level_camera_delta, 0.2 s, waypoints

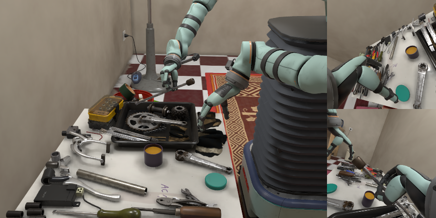R 26 412 911, 13 79 -60, -59 -42 -69, 0, tips 14 30 90, 16 45 92, 6 37 53. L 140 413 714, 0 100 7, 86 -3 51, 81, tips 13 8 104, 17 -87 105, 3 -86 106. Camera 969, 0 46 89, 100 0 0

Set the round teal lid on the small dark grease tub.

R491513512521480513501t501507496i501493496m500500500 L512541477494413497500t500500500i500500500m500501500
